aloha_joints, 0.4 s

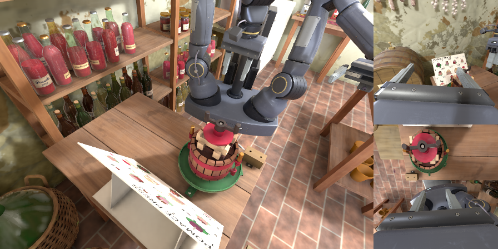R joints -98 17 -59 92 -2 93 49, 290 -27 1133, 0 -1 -100, -18 -98 1, 51. L joints 38 -29 -9 124 71 76 63, 331 278 1200, 82 -57 -7, -57 -81 -14, 110. Torso joints 457. Base. Camera 850 -16 1439, -67 -18 -72, -33 94 7
[0.655, -0.514, -0.161, 2.171, 1.243, 1.328, 1.099, 1.00, -1.717, 0.300, -1.035, 1.600, -0.026, 1.616, 0.855, 0.46, 0.457, 0.000, 0.000, 0.000]

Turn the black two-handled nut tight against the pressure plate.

done
